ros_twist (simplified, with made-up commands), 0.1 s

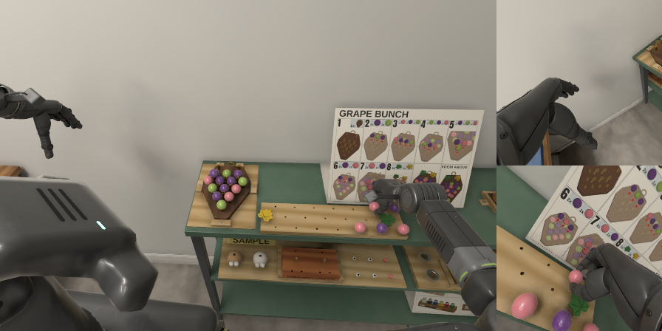R 526 -515 41, 9 1 -100, 99 6 9, 13, tips 15 27 124, 15 68 125, 7 43 70, -10 40 62, -21 39 56. L 465 331 291, 0 0 -100, -100 0 0, 96, tips 15 12 123, 21 -106 124, 4 -106 125, -13 -107 122, -28 -104 102. Base. Camera -26 -205 714, 71 10 -70, 11 -99 -2

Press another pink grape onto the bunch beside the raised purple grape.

right_twist: {linear: {x: 0.000, y: 0.010, z: 0.003}, angular: {x: 0.00, y: 0.00, z: 0.00}}
right_gripper: {position: 0.000}
right_thumb: {thumb_x: 0.000, thumb_y: 0.000, thumb_z: 0.000}
right_index: {index_x: 0.000, index_y: 0.000, index_z: 0.000}
right_middle: {middle_x: 0.000, middle_y: 0.000, middle_z: -0.014}
right_ring: {ring_x: 0.000, ring_y: 0.009, ring_z: -0.014}
right_little: {little_x: 0.009, little_y: 0.010, little_z: -0.009}
left_twist: {linear: {x: 0.000, y: 0.000, z: 0.000}, angular: {x: 0.00, y: 0.00, z: 0.00}}
left_gripper: {position: 0.096}
left_thumb: {thumb_x: 0.000, thumb_y: 0.000, thumb_z: 0.000}
left_index: {index_x: 0.000, index_y: 0.000, index_z: 0.000}
left_middle: {middle_x: 0.000, middle_y: 0.000, middle_z: 0.000}
left_ring: {ring_x: 0.000, ring_y: 0.000, ring_z: 0.000}
left_little: {little_x: 0.000, little_y: 0.000, little_z: 0.000}
cmd_vel: {linear: {x: 0.000, y: 0.000}, angular: {z: 0.00}}
